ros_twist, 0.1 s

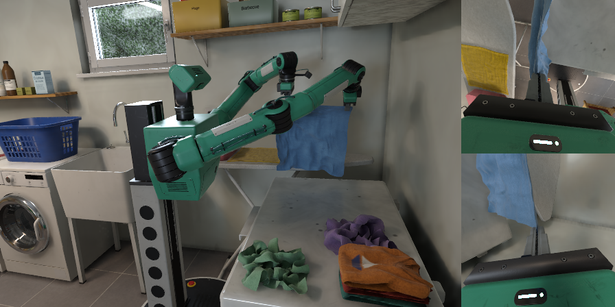R 699 266 355, 2 67 -74, 3 74 67, 2. L 446 279 360, 0 14 -99, -9 -99 -14, 2. Base. Camera 508 -1177 551, -22 94 -26, 98 21 -6

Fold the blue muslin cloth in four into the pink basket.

right_twist: {linear: {x: 0.000, y: 0.000, z: 0.000}, angular: {x: 0.00, y: 0.00, z: 0.00}}
right_gripper: {position: 0.000}
left_twist: {linear: {x: 0.000, y: 0.000, z: 0.000}, angular: {x: 0.00, y: 0.00, z: 0.00}}
left_gripper: {position: 0.005}
cmd_vel: {linear: {x: 0.000, y: 0.000}, angular: {z: 0.00}}
